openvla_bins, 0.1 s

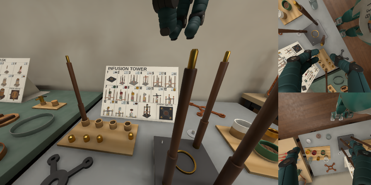R 329 -68 -68, 0 92 39, -96 -10 25, 126, tips 0 -75 146, 12 74 147, -12 74 147. L 46 -85 113, 1 92 40, -66 30 -69, 28, tips 0 23 145, 12 -23 146, -12 -23 146. Base. Head 15 23. Camera 1075, 0 -92 -39

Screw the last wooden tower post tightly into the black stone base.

128 128 128 128 128 128 255 128 128 128 128 128 128 128 128 128 118 123 134 129 104 116 57 128 128 128 128 128 128 128 128 128 128 128 128 128 128
